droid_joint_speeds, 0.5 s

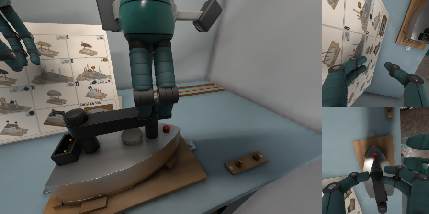R joints 130 38 -111 116 -68 53 85, 348 -17 134, -1 0 -100, -100 -6 0, 25, tips 0 -20 130, 12 24 132, -12 19 131. L joints 106 71 -88 101 -75 83 -109, 476 242 192, 0 0 -100, -93 -36 -1, 40, tips 0 30 146, 12 -27 146, -12 -28 147. Torso joints 473. Base. Head -8 32. Camera 196 -12 226, 84 -12 -53, -14 -99 0

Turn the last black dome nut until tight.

[0.00, -0.01, 0.00, 0.00, 0.00, 0.00, 0.01, 0.86, 0.000, 0.000, -0.001, 0.000, -0.014, -0.001, 0.000, -0.004, -0.002, 0.00, 0.00, 0.00, 0.00, 0.00, 0.00, 0.00, 0.68, 0.000, 0.000, 0.000, 0.000, 0.000, 0.000, 0.000, 0.000, 0.000, 0.000, 0.000, 0.000, 0.000, 0.00, 0.00]
